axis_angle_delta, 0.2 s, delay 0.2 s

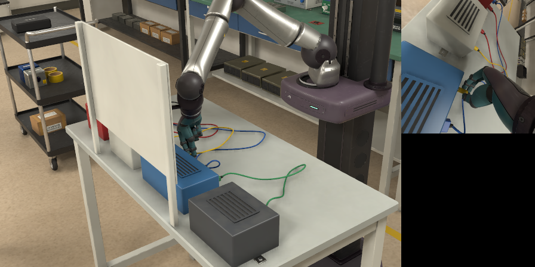R 549 -34 53, -4 35 -94, -19 -92 -33, 6, tips 14 35 124, 25 56 126, 7 56 125, -10 43 55, -22 42 51. Base. Camera 1279 1185 825, -48 -76 -45, -83 55 -5

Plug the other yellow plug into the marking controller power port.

position: 1.0 0.0 0.1; gripper: 0.0; thumb: 0.2 1.9 -0.8; index: -0.3 -1.0 -0.4; middle: -0.1 -0.9 -0.4; ring: 0.0 -0.1 0.0; little: 0.0 0.0 0.0
base: 0.0 0.0 0.0
